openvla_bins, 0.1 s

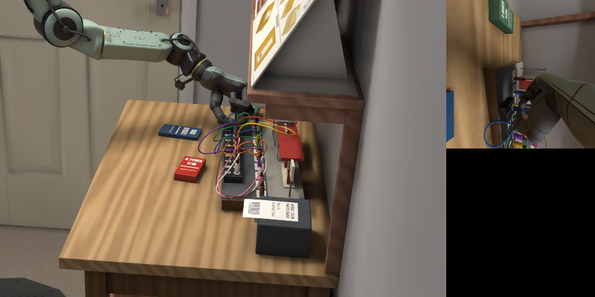R 39 -61 1962, 20 91 -37, 95 -9 29, 0, tips 21 41 130, 25 65 131, 8 54 76, -14 52 67. Camera 866, 5 -90 -44

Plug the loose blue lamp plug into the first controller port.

129 126 127 128 128 127 0 126 122 132 126 134 133 128 128 128 128 128 128
